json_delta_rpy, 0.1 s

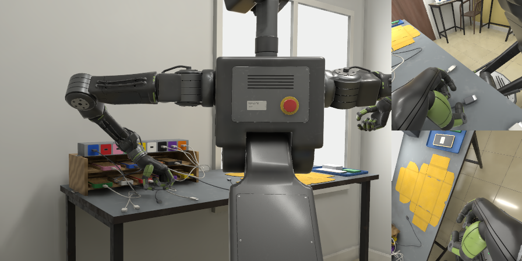R 471 -419 266, -3 91 -42, 55 -33 -77, 8, tips 17 30 107, 18 64 108, 6 44 74, -10 40 66, -21 39 59. L 222 332 33, -44 -13 -89, -30 95 1, 15, tips 18 -26 106, 17 -68 108, 6 -43 74, -10 -40 66, -21 -39 59. Base. Camera -1056 143 303, 100 5 -5, 5 -100 1

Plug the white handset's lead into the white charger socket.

{"left": {"position": {"x": -0.6, "y": 0.9, "z": -0.6}}}
